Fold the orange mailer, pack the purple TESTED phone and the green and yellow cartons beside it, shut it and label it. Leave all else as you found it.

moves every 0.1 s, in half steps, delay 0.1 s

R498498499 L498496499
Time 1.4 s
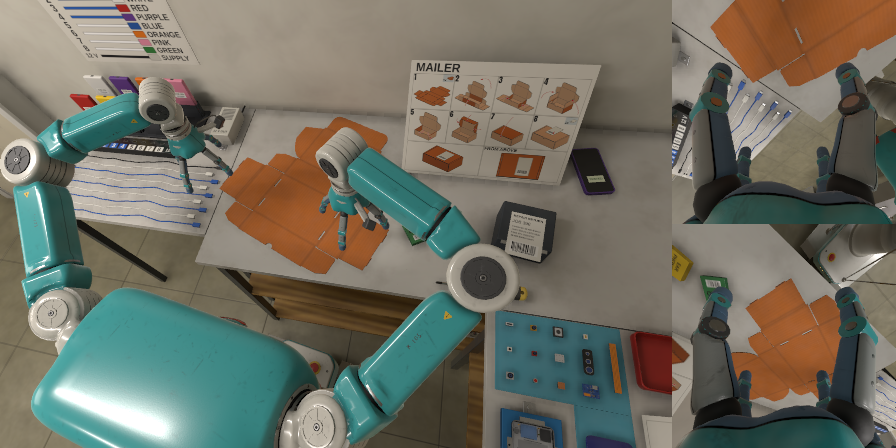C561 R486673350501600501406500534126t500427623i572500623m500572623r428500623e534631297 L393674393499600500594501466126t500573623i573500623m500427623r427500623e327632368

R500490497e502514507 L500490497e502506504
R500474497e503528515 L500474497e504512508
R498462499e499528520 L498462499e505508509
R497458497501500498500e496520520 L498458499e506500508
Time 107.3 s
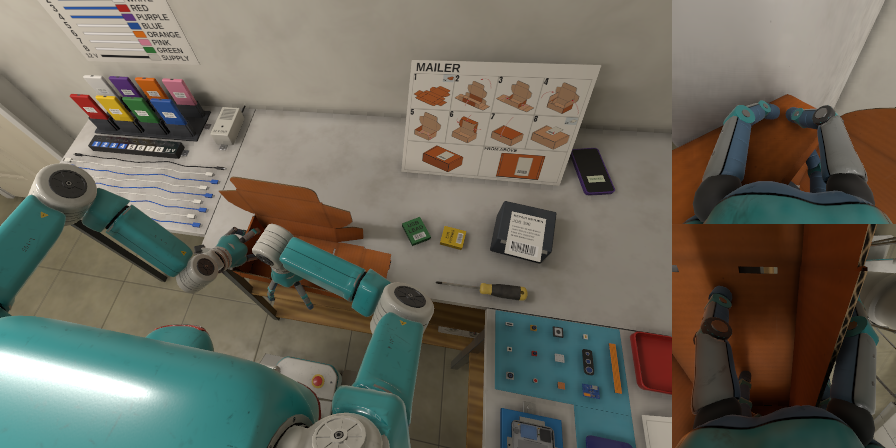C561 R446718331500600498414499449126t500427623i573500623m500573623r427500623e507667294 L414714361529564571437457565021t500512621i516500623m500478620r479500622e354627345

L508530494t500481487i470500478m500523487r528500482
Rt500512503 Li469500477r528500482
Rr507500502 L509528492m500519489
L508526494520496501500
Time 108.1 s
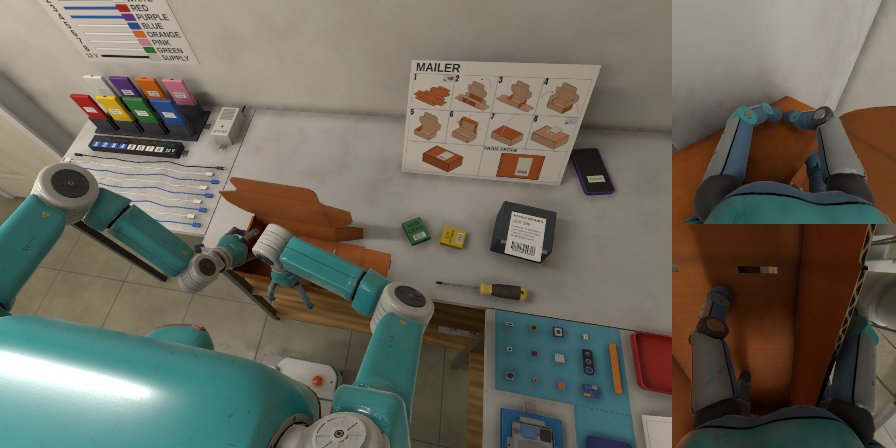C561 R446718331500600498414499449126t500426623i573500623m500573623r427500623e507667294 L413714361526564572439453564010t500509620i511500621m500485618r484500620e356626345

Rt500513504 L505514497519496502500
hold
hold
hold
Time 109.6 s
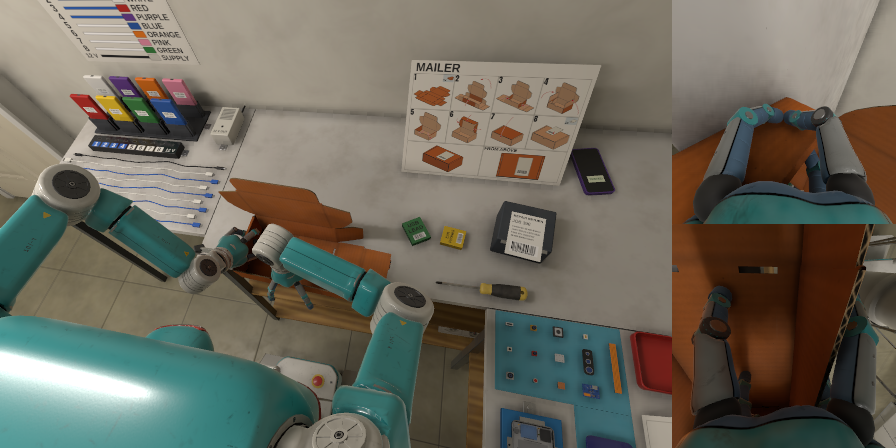C561 R446718331500600498414499449126t500427623i573500623m500573623r427500623e507667294 L413714361525564572439452563012t500509620i510500621m500484618r483500621e356627345

L506534492m500503499
Li488500492
Lr511500494
Rt500513504
hold
Lm500502499
hold
Lt500495498i490500494m500501500r509500495
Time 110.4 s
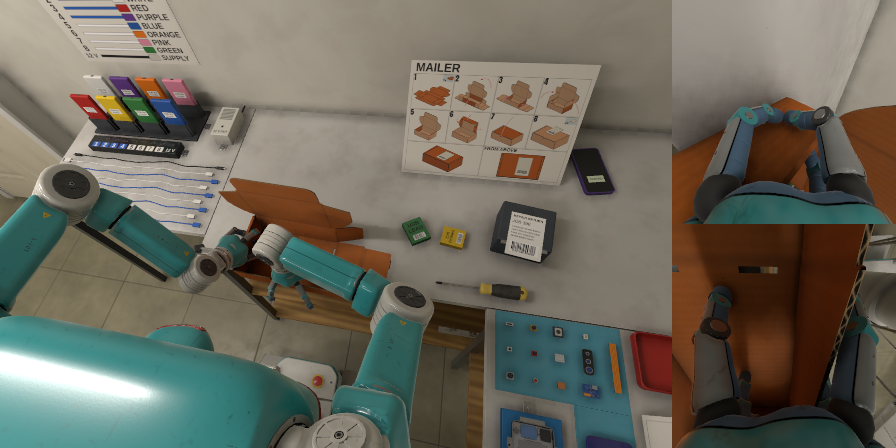C561 R446718331500600498414499449126t500427623i573500623m500573623r427500623e507667294 L413714361525564572439452563012t500509620i510500620m500483618r483500621e356627345

Lt500497499i493500496m500498501r506500497
L504534493t500499499i495500497m500495502r504500498
Li496500498m500494502r503500499
Rr509500503 Lt500500499i497500499m500494502r502500499
Li498500499r501500499
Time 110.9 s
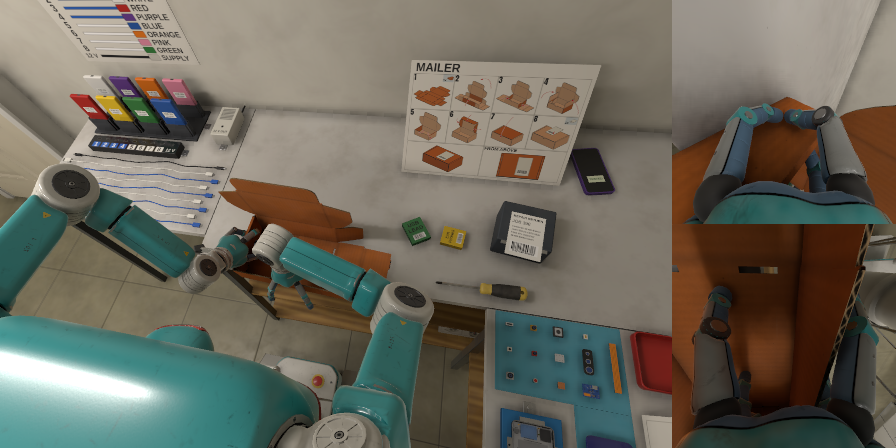C561 R446718331500600498414499449126t500427623i573500623m500573623r427500623e507667294 L413714361525565572439453564019t500510620i511500621m500478620r482500621e356627345

Lt500500501m500497501
Rt500512503 Li499500499m500497501r500500499
hold
Rr509500504 Lt500501500m500498500
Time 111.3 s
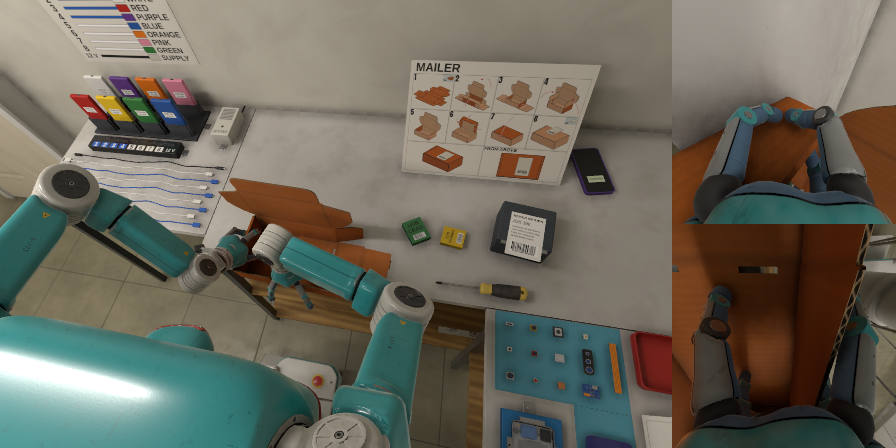C561 R446718331500600498414499449126t500427623i573500623m500573623r427500623e507667294 L414714361526565572439453564023t500511621i512500621m500475622r481500621e356627345

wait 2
L502534494518496497500t500498499i497500498m500502499r503500499
Rt500513504 L501534496518496494500i496500498
L499534494515496494500e519548487
Rr509500503 L498534496515496494500r503500499
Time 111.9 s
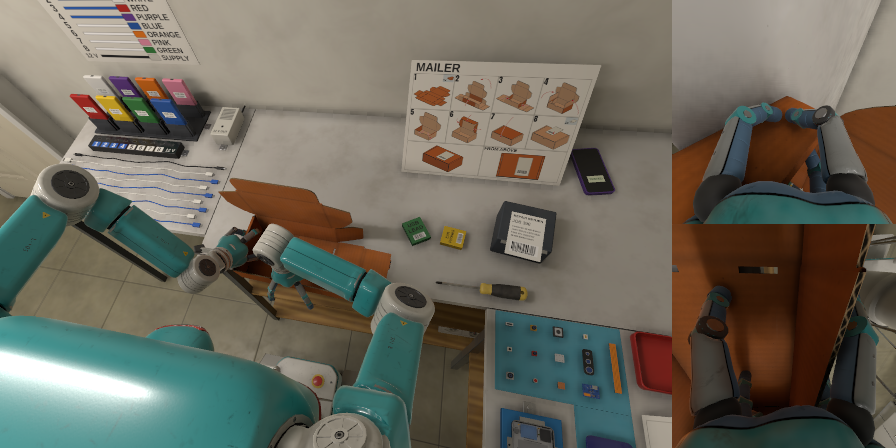C561 R446718331500600499414499449126t500427623i573500623m500573623r427500624e507667293 L414714361527564572438454564022t500511621i512500621m500475621r481500621e356627345

L497532495516496493500m500501500
L495532496
Rt500513505 L495534496517498496500
Rr509500503
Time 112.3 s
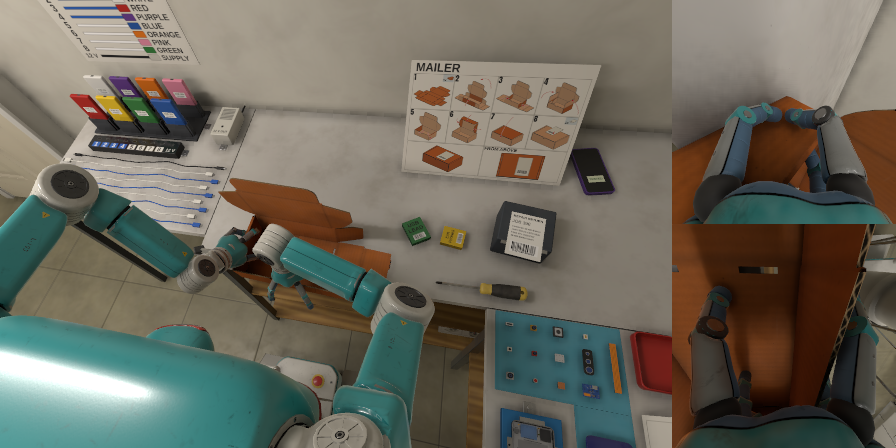C561 R446718331500600499414499449126t500427623i573500623m500573623r427500623e507667293 L413714361527564572436456563021t500511621i512500621m500476621r481500621e355627345

hold
hold
R505526497t500513504
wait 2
L495528496517500498500t500497498i493500496m500503499r506500497
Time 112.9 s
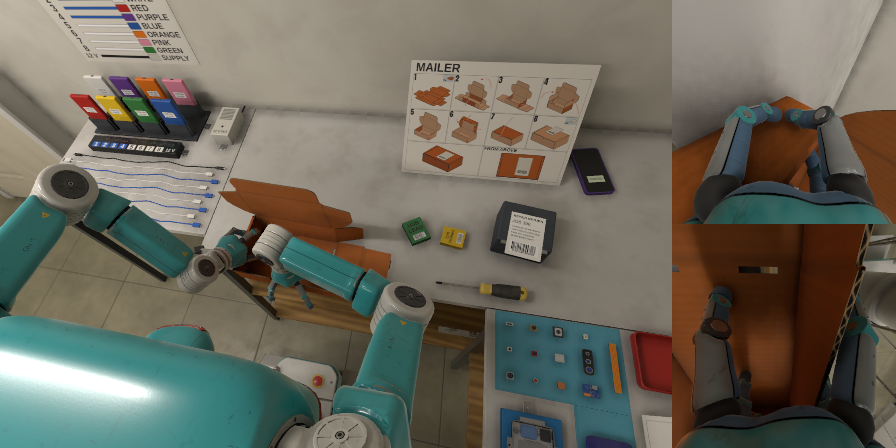C561 R446718331500600499414499449126t500427623i573500623m500573623r427500623e507667294 L413714361527564572436456563021t500511621i512500621m500477621r481500621e355627345

L495522496517500501500i492500496
L495518496519500508500t500496498m500503499
Rt500512503r509500502 L495516496520500514500
L495516496521498515500
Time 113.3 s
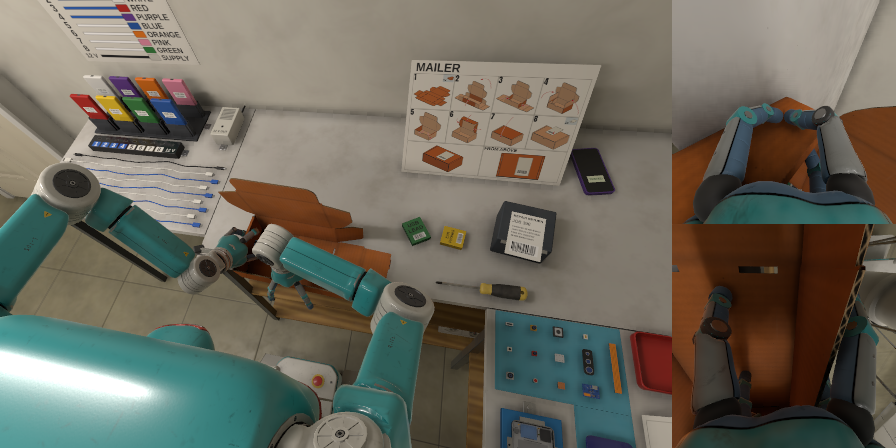C561 R446718331500600499414499449126t500427623i573500623m500573623r427500623e507667294 L413714361524564573440451563017t500509620i510500620m500479620r481500621e357626345

L495518496520498517500t500498499
L497520495519498518500
L497520495520496517500
Rt500513504r510500504 L497526495518494510500i497500498
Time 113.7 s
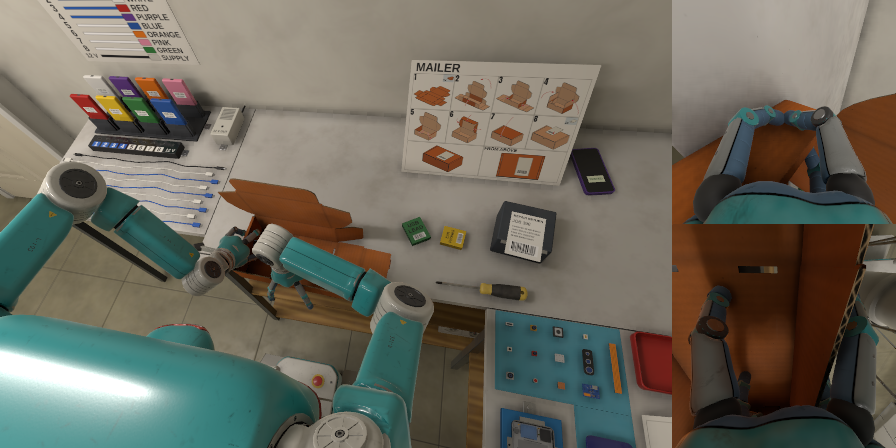C561 R446719331500600499414499449126t500426623i573500623m500573623r427500622e507667294 L413714361518563575448441562017t500508620i508500619m500478620r481500621e361626345

L498530496
L497534495
Rr510500504 L497536495
L497536495516492503500
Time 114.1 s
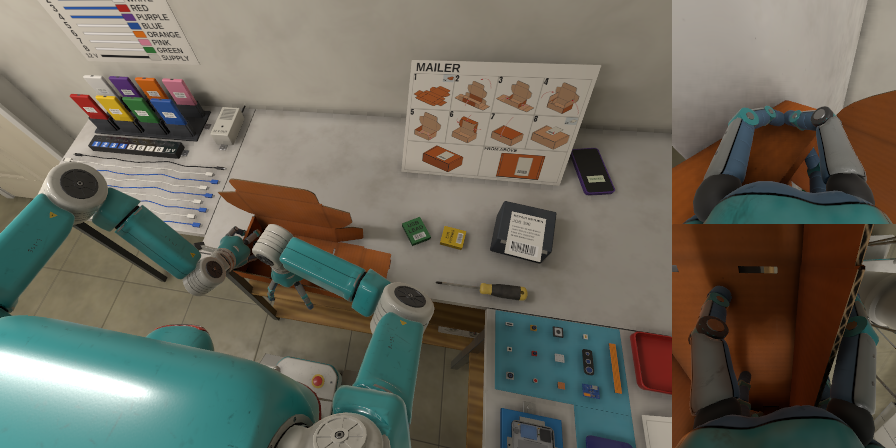C561 R446719331500600499414499449126t500427623i573500623m500573623r427500623e507667293 L413714361518564575449441563017t500508620i507500618m500479620r481500621e361626345

Rr510500504
hold
Rt500513505r510500504
Rt500514505
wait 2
L497534497t500501500i499500500m500499500r505500498
Li501500501m500498501r503500499
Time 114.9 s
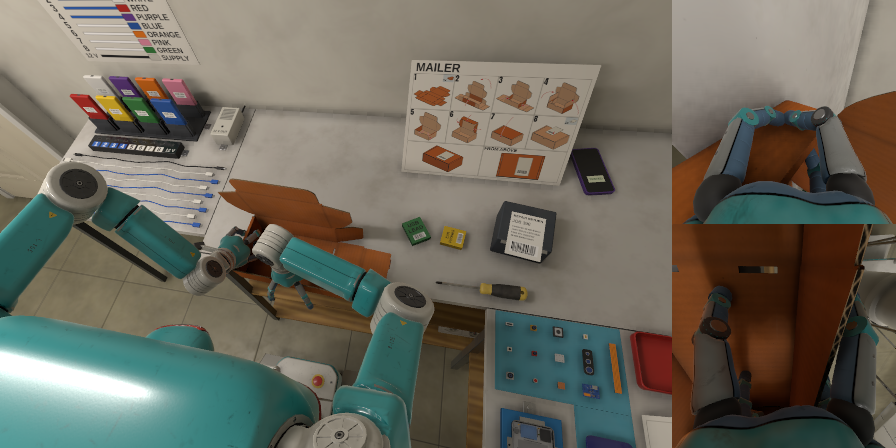C561 R446718331500600499414499449126t500427623i573500623m500573623r427500623e507667294 L413714361518564574449442563017t500509620i507500618m500479620r481500621e361626345

Rt500513504 L496536499t500501501m500497501r502500500
Lt500501501i502500501m500497501
L497536500t500501501r502500500
L497538500t500499500i499500500m500500501r504500499
